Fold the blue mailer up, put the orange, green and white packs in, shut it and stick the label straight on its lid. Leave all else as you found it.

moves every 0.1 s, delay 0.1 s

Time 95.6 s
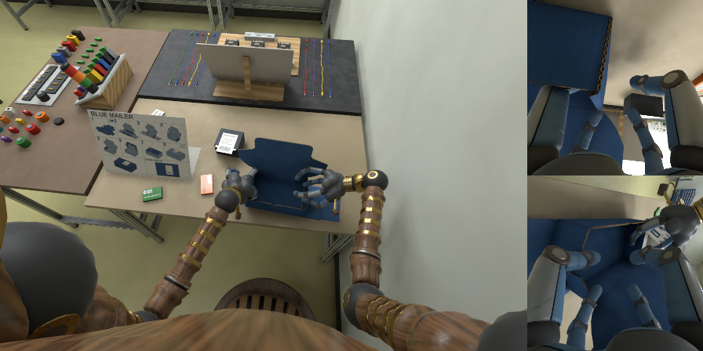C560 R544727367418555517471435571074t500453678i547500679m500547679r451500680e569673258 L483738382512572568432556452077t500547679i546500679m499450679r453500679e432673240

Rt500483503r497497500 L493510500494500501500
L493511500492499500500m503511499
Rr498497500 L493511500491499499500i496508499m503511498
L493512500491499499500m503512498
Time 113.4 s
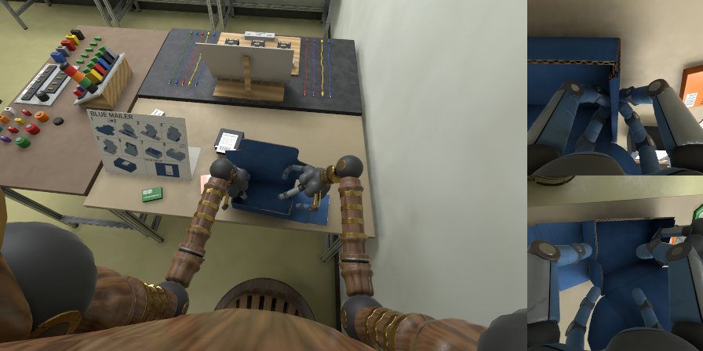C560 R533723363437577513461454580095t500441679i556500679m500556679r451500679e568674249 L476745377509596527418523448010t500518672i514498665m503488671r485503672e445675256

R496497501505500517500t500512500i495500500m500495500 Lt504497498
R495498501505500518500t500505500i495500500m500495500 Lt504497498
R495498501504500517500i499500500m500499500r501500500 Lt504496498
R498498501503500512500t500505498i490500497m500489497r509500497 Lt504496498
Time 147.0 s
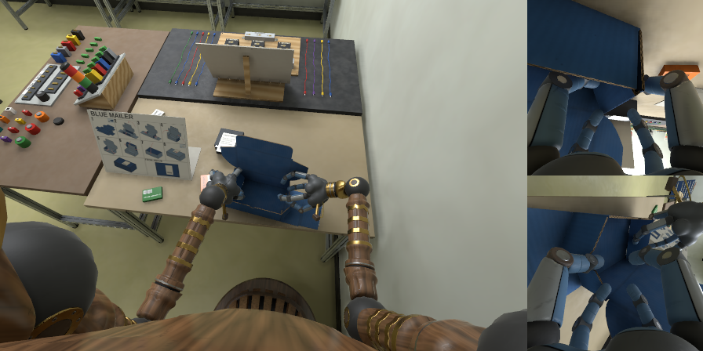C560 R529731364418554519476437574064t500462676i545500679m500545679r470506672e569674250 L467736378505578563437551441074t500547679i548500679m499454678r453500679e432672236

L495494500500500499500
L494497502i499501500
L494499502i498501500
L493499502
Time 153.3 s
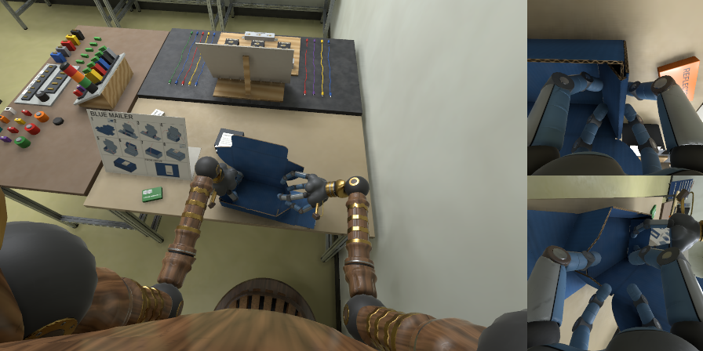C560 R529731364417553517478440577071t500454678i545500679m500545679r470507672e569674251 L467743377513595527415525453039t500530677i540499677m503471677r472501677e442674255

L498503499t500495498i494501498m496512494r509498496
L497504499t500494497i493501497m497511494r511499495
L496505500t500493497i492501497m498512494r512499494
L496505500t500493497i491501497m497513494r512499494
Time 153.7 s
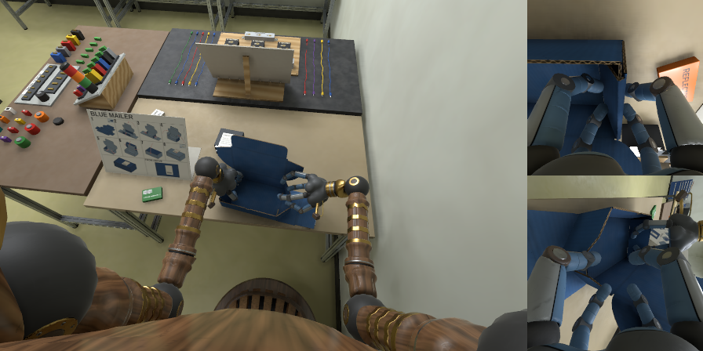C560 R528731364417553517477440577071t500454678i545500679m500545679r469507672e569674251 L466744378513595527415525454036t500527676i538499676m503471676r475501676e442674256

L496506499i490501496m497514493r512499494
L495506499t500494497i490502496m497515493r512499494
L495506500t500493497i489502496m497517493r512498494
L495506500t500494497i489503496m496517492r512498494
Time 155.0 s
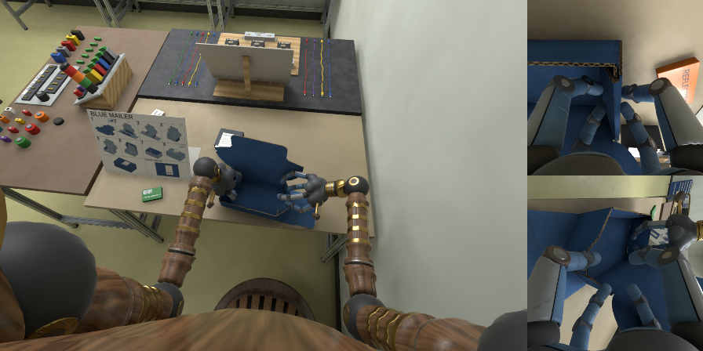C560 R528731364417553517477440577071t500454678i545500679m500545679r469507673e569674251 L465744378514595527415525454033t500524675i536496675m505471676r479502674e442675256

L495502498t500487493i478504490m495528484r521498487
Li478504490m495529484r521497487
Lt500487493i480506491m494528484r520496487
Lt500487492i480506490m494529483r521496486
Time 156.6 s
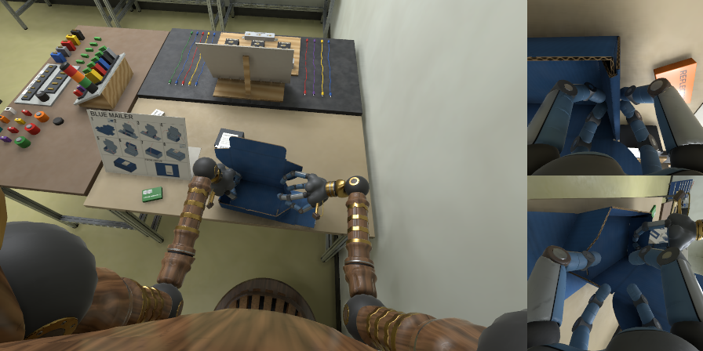C560 R528729364417553517478440577071t500454678i545500679m500545679r463505675e569674250 L465744378513595527415525454025t500521673i526490671m508476675r485507671e441674255

R508476495497500495500
R514480492497500489500t500499500i502500500m500502500r494497502 L499502498
R517489491497500485500r497500501 L504502496500498502500
R519497490496499483500 L509502495500497502500
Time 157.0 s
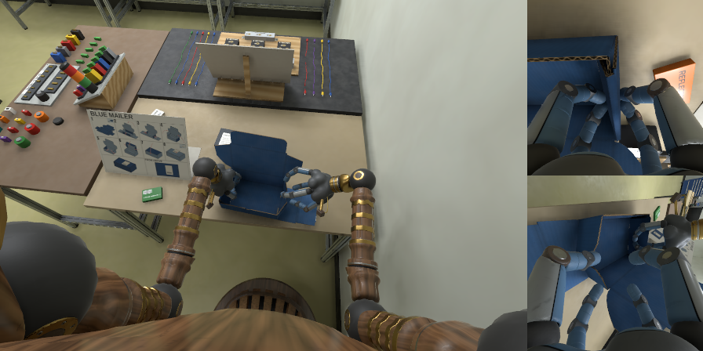C560 R534722361426565515470447579073t500453678i546500679m500546679r453500679e570674247 L465744377512595527415524453023t500520673i524489670m508478674r486509671e441674255

R519500489496499482500 L512502495500497501500
R519501489496499482500 L512502495500497501500
R519501489496499482500 L512501494500497501500
R519501490497499481500 L512501494
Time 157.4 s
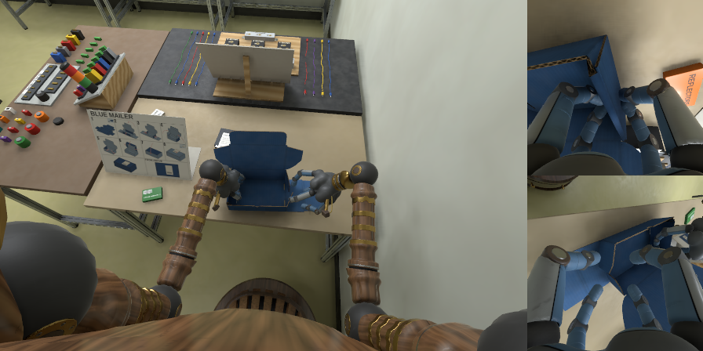C560 R543723357446583511456461581074t500453678i547500679m500547679r453500679e570674246 L470744375510595528417524449020t500519672i522488669m507479673r487511670e441674254

R518501490497499481500 L508501496500499500500
R518501490496499482500
R517501490496499482500 L502501499
R516501491496499482500
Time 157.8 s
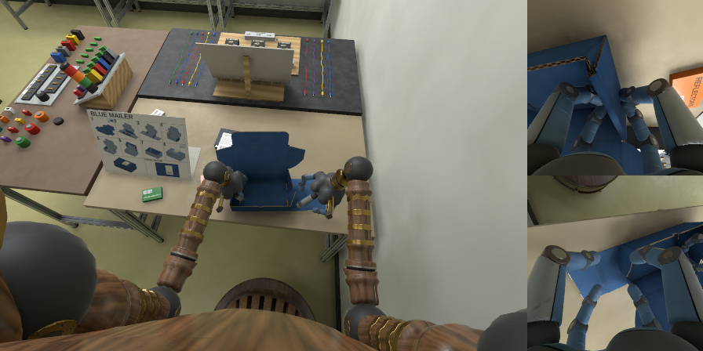C560 R553724352473596506446480582074t500453678i547500679m500547679r453500679e569674245 L472744375510595528418524448020t500519672i522488669m507480673r487511670e441674253

R510500494498499488500
hold
hold
hold
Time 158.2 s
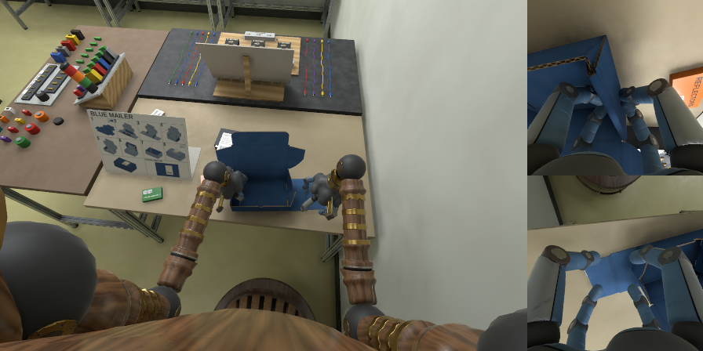C560 R555724351480598505444485582074t500453678i547500679m500547679r453500679e569674245 L472744375510595528418524448020t500519672i522488669m507480673r487511670e441674254

R492498506500499507500
R484496512501497515500
R482496515502496518500
R482496515503495518500
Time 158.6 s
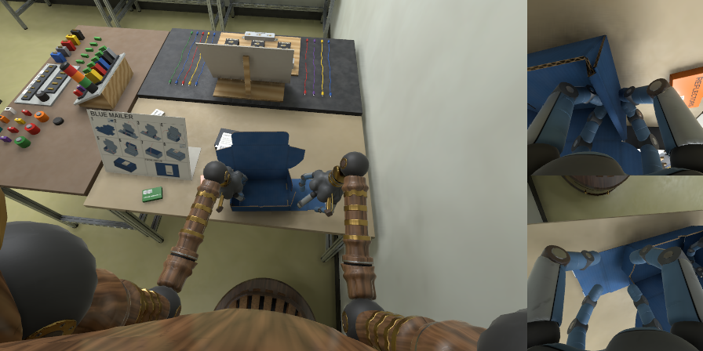C560 R549723355463593504445475579074t500453678i547500679m500547679r453500679e568674250 L472744375510595528418524448020t500519672i522488669m507480673r487511670e441674254

R483495516503495518500
R484496515503496518500
R483497515503496518500e495497518
R483498515502496518500
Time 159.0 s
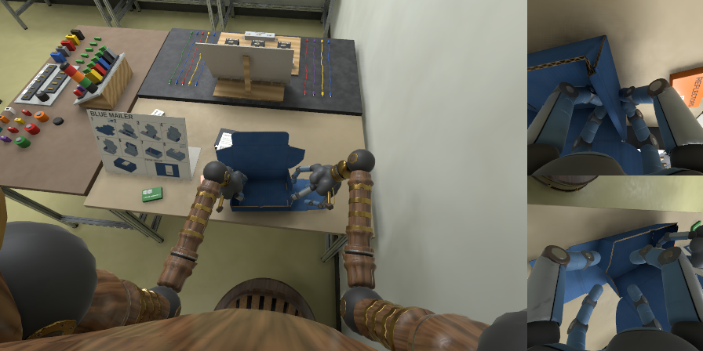C560 R541721362440580504449457574074t500453678i547500679m500547679r453500679e567673257 L472744375510595528418524448020t500519672i522488669m506480673r487511670e441674253

R483497515502496518500
R486498515503496518500
R485501515503496517500
R485504515502497515500
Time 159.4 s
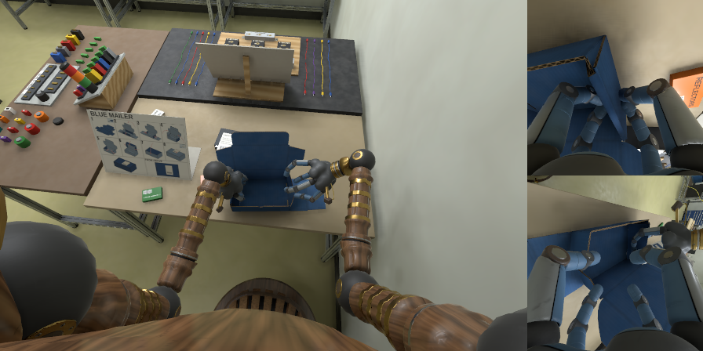C560 R532720369420560501457443570074t500453678i547500679m500547679r453500679e565671267 L472744375510595528418524448020t500519672i522488669m506480673r487511670e441674253

R489509511502498509500
R493514506501500504500
R496514502
R498510500
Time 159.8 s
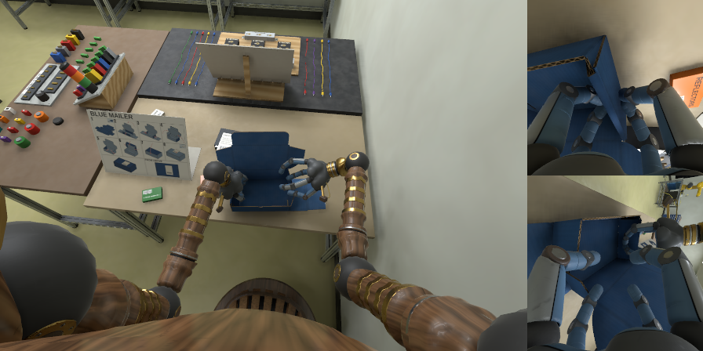C560 R528725373415552500462438568074t500453678i547500679m500547679r454501679e565669273 L472744375510595528418524448020t500519672i522488669m506480673r487511670e441674253

R498507499
R496506498500500499500
R495507498t500498501r494496502
R495507498r492496502
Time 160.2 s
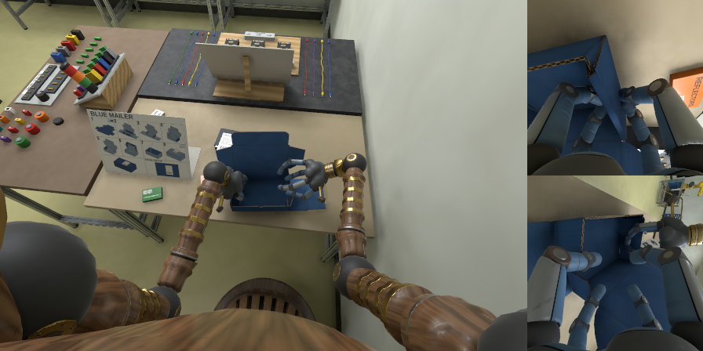C560 R527726374415553500461438568070t500457677i547500679m500547679r459503677e565669273 L472745375510595528418524448020t500519672i522488669m506480673r487511670e441674254

Rt500494502r490495502
R498506497t500493502r488494503
Rt500492503r487493503
Rt500491503r486493503
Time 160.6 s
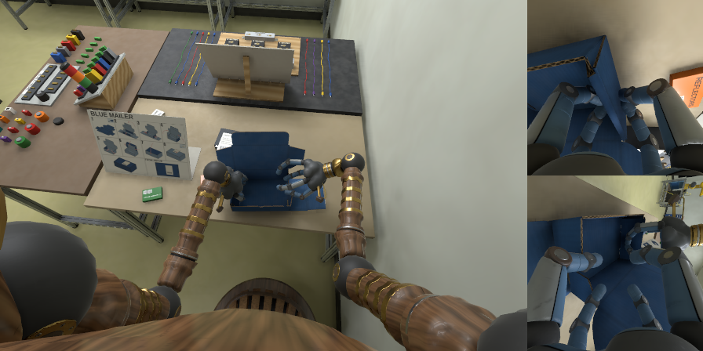C560 R526727374416554500461438568070t500457678i547500679m500547679r459503677e564669274 L472745375510595528418524448020t500519672i522488669m506480673r487511670e441674254

Rt500490502r485492503 Lt500488492i486504492m496524484r518492488
Rt500490502r484492503 L502500499500498500500t500496498i495503498m498509496r506497497
Rt500490502r482492504 L503498499500496501500t500501500i501500500m500499500r499500500
Rt500490502r481493504 L503497499501496501500t500501500i502501501m500499500
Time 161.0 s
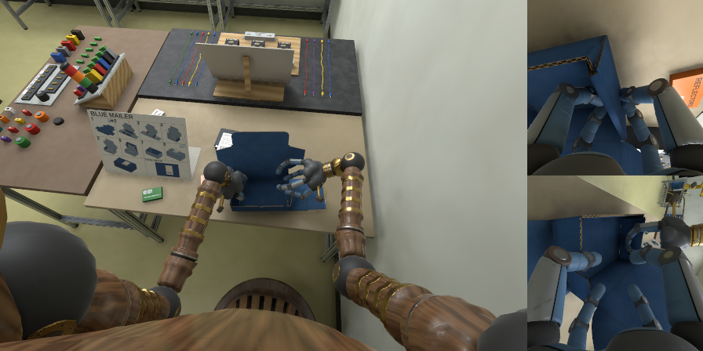C560 R526726374416554500460438568072t500455678i547500679m500547679r459501677e565669274 L472744375508595529419523446022t500521673i521487669m507479674r486511670e441674254

Rt500490502r480493504 L504496498501496501500t500501500i503501501m499498500r498500500
Rt500490502r479493504 L504495498501496500500t500501499i503501500m499498499
Rt500490502r478493504 L504495498501496500500t500506501i509503503m498491501r491497502
Rt500490502r477493504 L503496498501496501500t500515503i520507506m495483503r478492505
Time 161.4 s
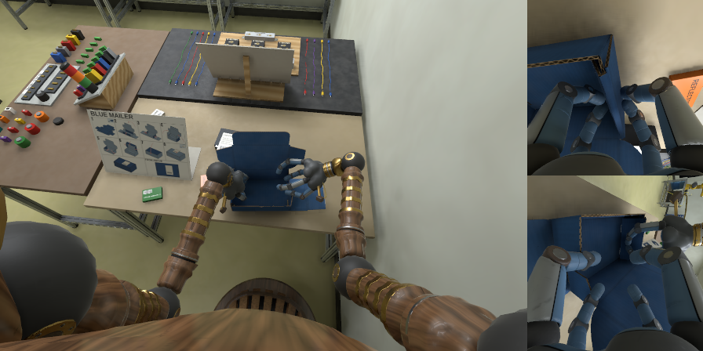C560 R526726374416554500460438567074t500454679i547500679m500547679r458500678e564669273 L473743375506595531423524441030t500525674i525488670m507475674r482512671e440674253

Rt500490502r476494504 L503496498501496501500t500519504i526509508m494481504r472491507
Rr476494504 L503496499501495500500t500517504i526510507m495488503r472490506
Rt500490502r476494503 L502496499501495500500t500507502i521509505m498495502r485493504
Rr475494503 L501496499501496501500t500500501i514509503m499499501r498497501
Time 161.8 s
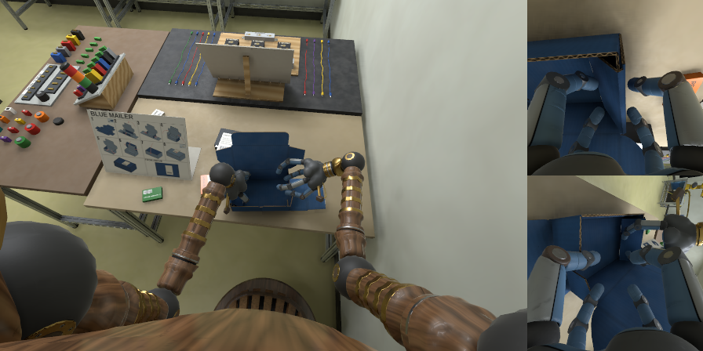C560 R526726374416554500460438567074t500453679i547500679m500547679r457500678e564669274 L474741374503595532427524436067t500545678i554499679m501458678r452501678e440674253

L501496499501496501500i507507502r505500500
Rr474494503 L501497499501496501500i501505501
Rt500491502 L501497499501496501500i497502500
Rr474493503 L501498499i494501500
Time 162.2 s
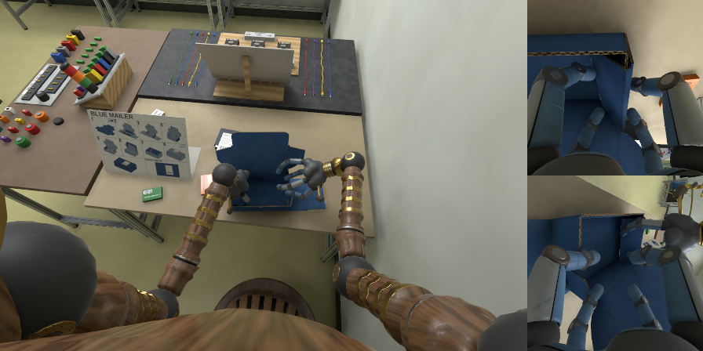C560 R526726374416555501460438567075t500452679i547500679m500547679r455500678e564669273 L474740374500594534430524432065t500542679i560505681m500458678r457500678e440674252

Li492500499
Rr473493503 Li491499499
Rr473493504 Li491498499
Rt500492502 Li492497499
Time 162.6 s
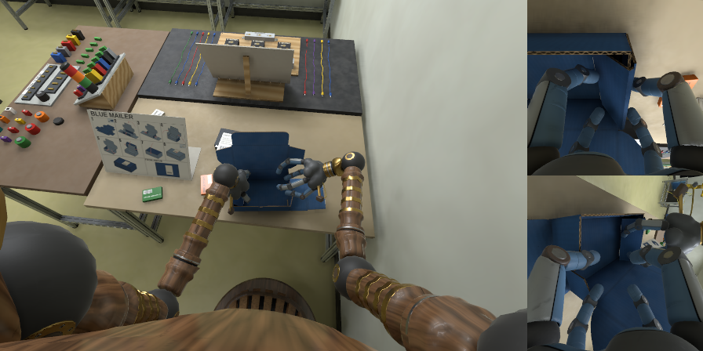C560 R526726374416555501460438567075t500452679i547500679m500547679r455500678e564669273 L474740374499594534431524432065t500542679i552504680m500458678r457500678e440674252

Rr472493504 Li493497499
Li495497498
Li496497499
Rr472493503 Li498498499
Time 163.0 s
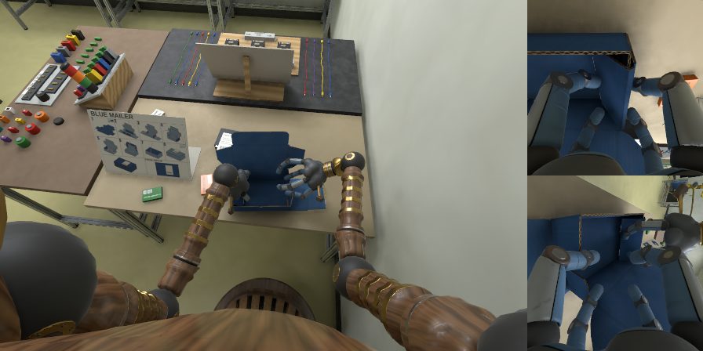C560 R526726374416555501460438567076t500452679i547500679m500547679r454500679e564669273 L474740374499594534431524432065t500542679i546500679m500458678r457500678e440674252

R499512496t500493501
R498514495497500503500
R498516495496500504500r471492503 Li501501500
R498517495t500492502
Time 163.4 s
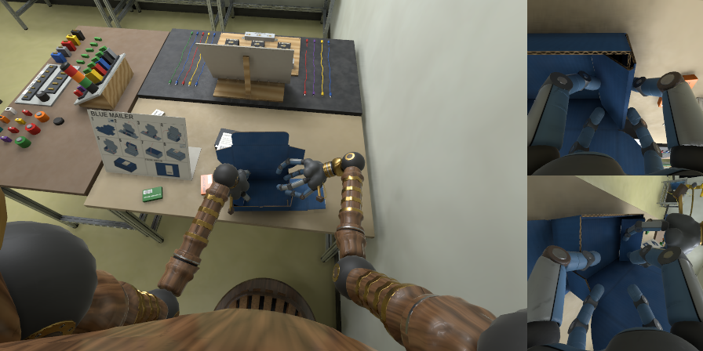C560 R526726374415553500461438568072t500455678i547500679m500547679r457502678e564669275 L474740374499594534431524432065t500542679i545499678m500458678r457500678e440674253

R498517495497501503500t500490503r469490504 Li502501500
Rr467490504 Li502501500
Rt500487503
Rt500486503r464489504
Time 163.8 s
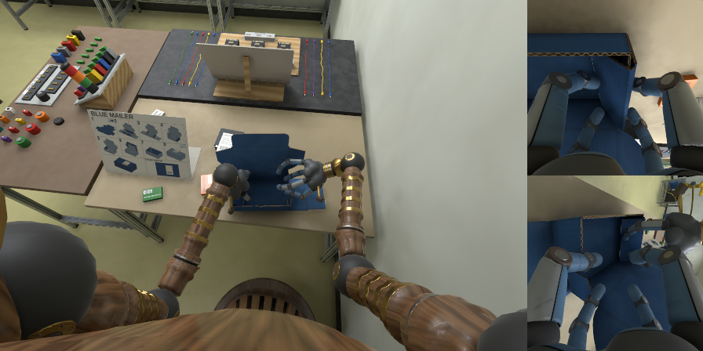C560 R526727375416554500461438568070t500457678i547500679m500547679r458502678e564669275 L474740375499594534431524432065t500542679i547499678m500458678r457500678e440674253

R497513495t500485503r463489503 Li501501500
R496504494497500501500t500484503r462489503
R495495494497500497500t500484503r461489503
R493495496498500491500t500488502 Li501501501
R491497498499500487500t500501499 Li501501501
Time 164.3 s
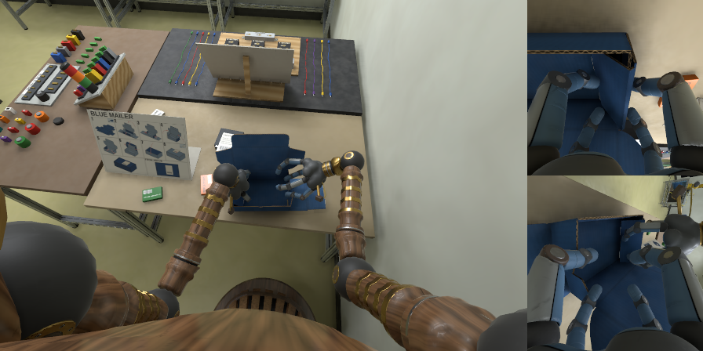C560 R525724373419559500457442569085t500442681i547500679m500547679r444497681e564670271 L474740374499594534431524432065t500542679i548500678m500458678r457500678e440674252

R490501498498500484500t500509498r480495500
R490503498498500483500t500511498r492496500
R489502498498500482500t500508499r503497500 Li499501500
R490501498499501482500r511497500
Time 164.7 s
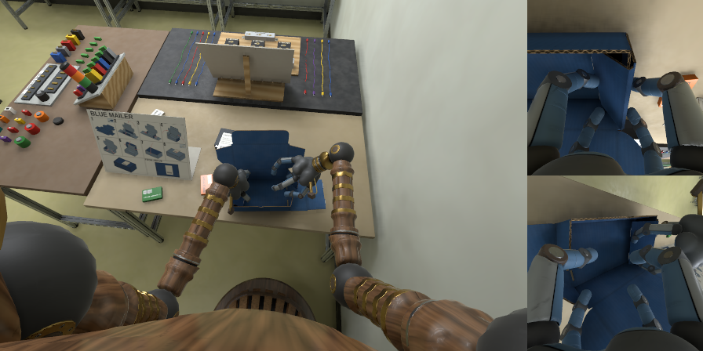C560 R521725372440580499442457570076t500451679i547500679m500547679r425491682e561670268 L474740373500594534431524432065t500542679i549500679m500458678r457500678e440674251

R490499498500500482500r521506499 Li499501500
R490500498500500481500r523508498
R489501499500500481500r518508497
R489502499500500481500r511504498
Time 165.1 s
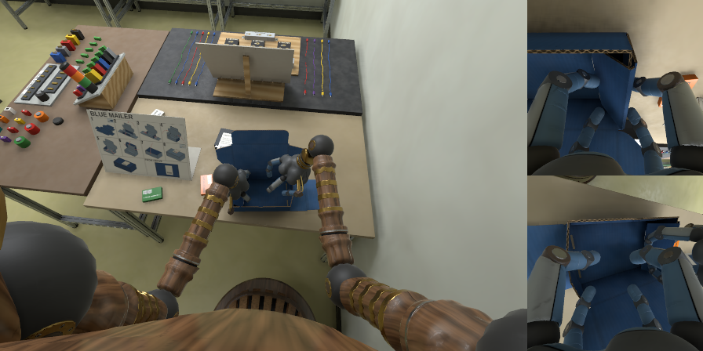C560 R518726372464593500433475570075t500453679i547500679m500547679r448498680e558669269 L474740373499594534431524432065t500542679i548500679m500458678r457500678e440674251

R489502499499501481500 Li499501499
R489505499499501481500
R488512499500500483500
R488522498500499486500 Li498500500
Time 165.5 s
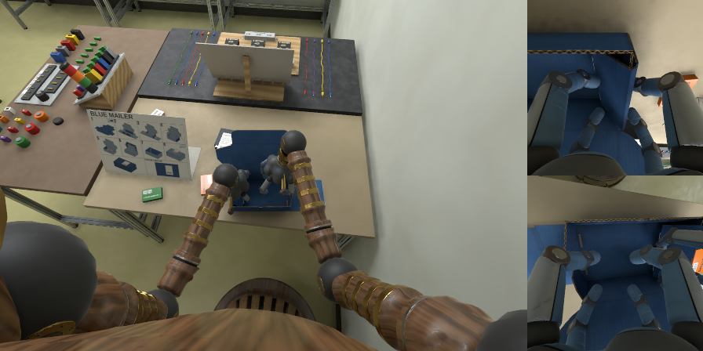C560 R514729371491600499429494571075t500453679i547500679m500547679r453500679e552667273 L474740373500594534431524432065t500542679i548500678m500458678r457500678e440674251

R492535499500500492500 Li496500500
R497545498
R500543498501500500500 Li495500500
R501534499 Lt500496499i495500499m500505499r505500499
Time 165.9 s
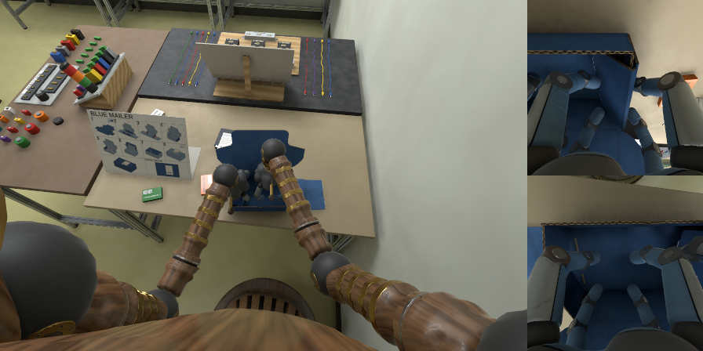C560 R512747371499600498429500570075t500453679i547500679m500547679r453500679e550666275 L474740373500594534431524432065t500542679i545500679m500458678r457501678e440674251

R501524499 Lt500492497i489500496m500512496r512499496
R501521497 Lt500488496i485500494m500516494r516499494
R501522497r498501501 Lt500492497i491501496m500509496r511499496
Rt500502501i500501501m499502502 Lt500496499i498502500m500502500r505499499
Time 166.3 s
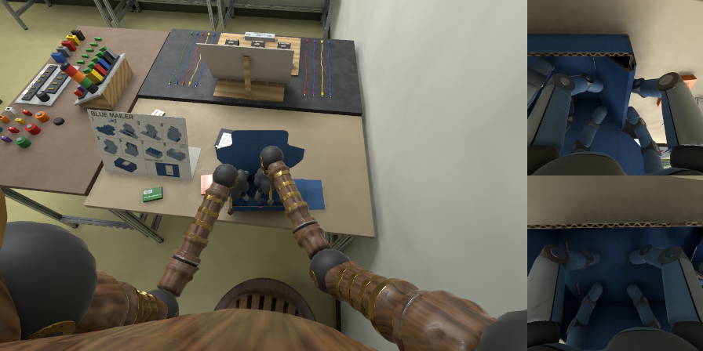C560 R512750374500600499429501571075t500451678i547499678m500546677r454498678e549666279 L474740375499594534431524432045t500536677i535498675m500472673r465501676e440674253

R502522496r498502502 Lt500499500i503503502m500496503r501499501
Ri500502502 Lt500500501i505503503m500494504r499499502
Rt500503501m499503503r497503503 L502500502501500500500i504502502m500496502r499499501
Ri500503502r497504503 L501499503503500500500t500499500i500500499m500501499r500499500
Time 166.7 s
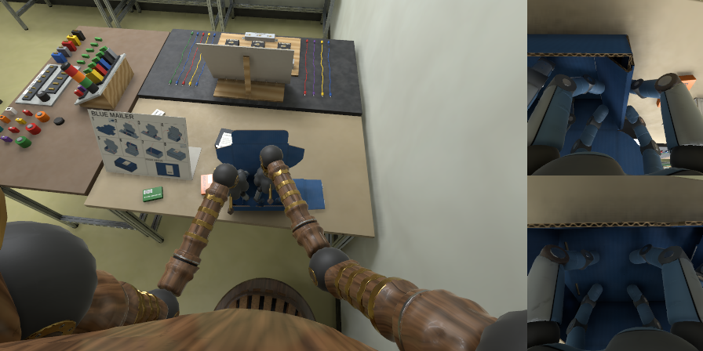C560 R511750374500600499429501571074t500451679i547499678m500545678r454498678e549665279 L474740375499594534431524432050t500537678i538499677m500468677r464501677e440674253

Rt500504501m499504503 L501499504505501500500t500499499i497499498m500503498r501500499
Rr496504502 L501499503504501500500t500500499i498499498m500502498r500500499
Rt500504500i500503501r496504502 L501499503t500501499i500500499m500500499r498499499
Ri500503501m499505502r495504502 L501499505503500500500t500502499i502500499m500498499r497499499
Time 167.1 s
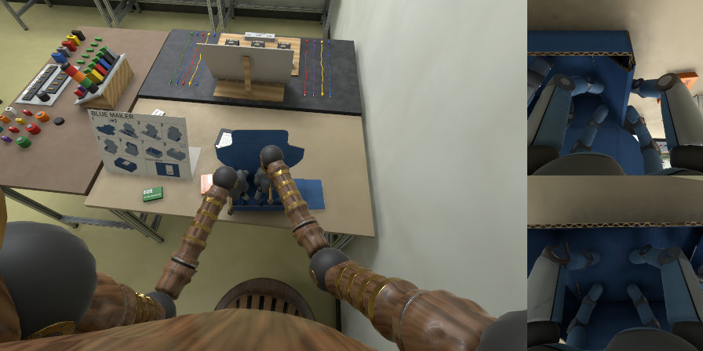C560 R511749374500600499429500571074t500452679i547499679m500546678r454499678e549666279 L474739376500592539430528434050t500539678i538498676m500469675r463502677e439674252

Rt500504500r495505502 L501500508506500499500t500503499i503500500m500497500r496499499
Rm498505503 L500500508508500499500m500497500r497499500e489499494
Rt500504500i500503501 L499500508508500499500t500502500i502501500r498498500
Ri500503501r494505503 L500500509507500499500
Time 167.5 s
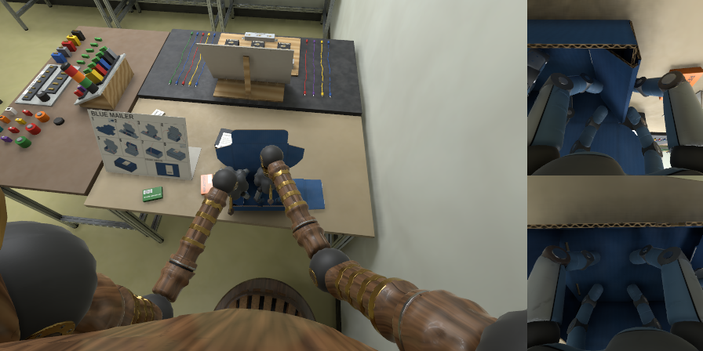C560 R511749374500600499429500571074t500452679i547500679m500546678r454499678e549666279 L474739379500588547431534436056t500542677i540498675m500467675r460502676e435674250

Rm498505503 L500501509507500499500t500499500i501501500
Rt500504500 L500501509508500499500t500499500
Rm498506503r493505503 L500501509508500499500
L500501509507500499500r501500500
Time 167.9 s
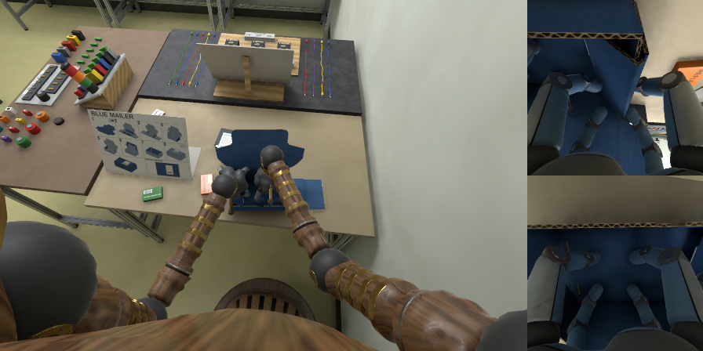C560 R511749374500600500429500571074t500452679i547500679m500546679r454499679e549666279 L474738383502582557432542440057t500542677i542499675m500466675r459501676e433673247

Rt500505500r493506503 L500501508507500499500i499500501
Rr492506503
L500501502
hold
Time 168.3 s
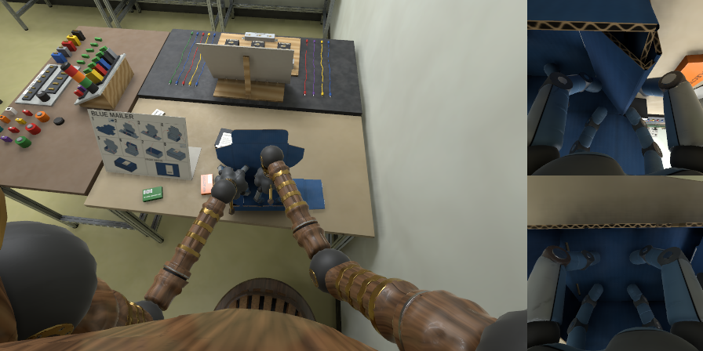C560 R512749374500600500429500570074t500453679i547500679m500547679r454500679e549666279 L474738385502578563432547444057t500542677i542498676m500466675r460501676e432673246

Rm498506503r491506503 Li498501499
Ri501503501 Lt500499500
Rt500504499
Rm497507502r490506503 L500502502r501500500
L500502503
L501502503
hold
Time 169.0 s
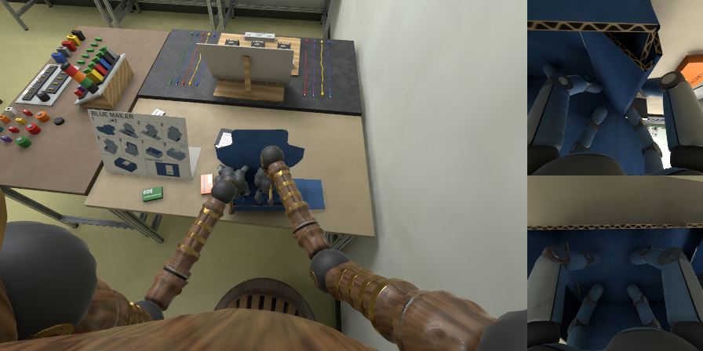C560 R512749374500600500429500570074t500453679i547501679m500547679r454500678e549666278 L474738386502578563432547444056t500541677i540498675m500466675r460501676e433673247

Rr489506503
Ri501502501 L500501502
Rm497507503 L500502502t500504501i503502503m500495504r495499502
L499503502i502502503m500496504
Rr488506504 L498504502500501501500r495499502
Rt500504500 L497504502t500502501i498501501m500502501
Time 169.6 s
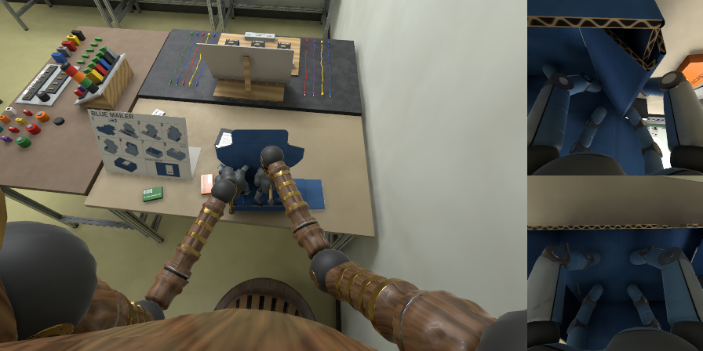C560 R511749374500600500429500570074t500453679i547501679m500547678r454500678e549666278 L473739386502578563432547444063t500545678i542499678m500462678r456500678e433673247

L497504501500501501500i497501501m500504501
L497505501500502501500
Ri502501502r487506504 L497505502t500501500i495502500m500505500
L496505502i494503500m500506500
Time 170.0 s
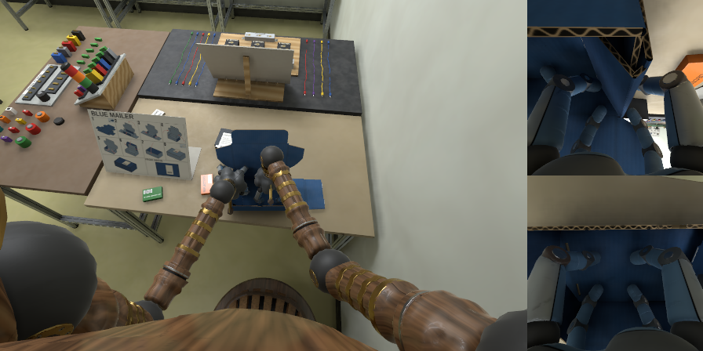C560 R511749374500600500429500570074t500453679i547501679m500547678r454500678e549666278 L472740386503578563430547446062t500546679i541496679m500465679r455500679e432673247

L496506502500501501500m500506500
L495506502i494505499m500505499
Rt500503500r486506504 L495506503500501501500i493506499m500506499
L494506503m500506499
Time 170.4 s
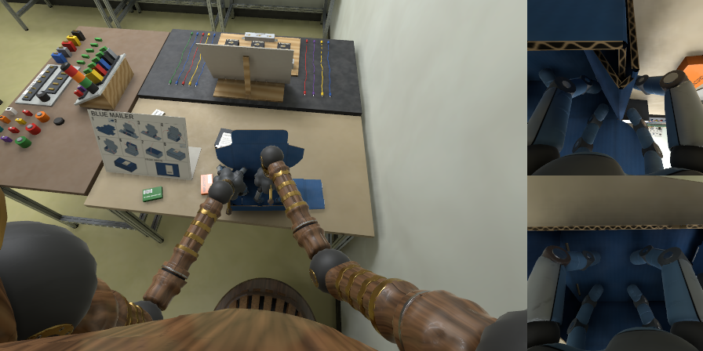C560 R511749374499600500429500570074t500453679i547501679m500547679r454500678e549666279 L472741386504578563429547447056t500547679i540493679m500471679r455500679e432673247

L494506503500501502500m500504500
Rr485506504 Li493508499m500504500
Ri502500501 Li492508499m500499500
Ri502500502m497507504
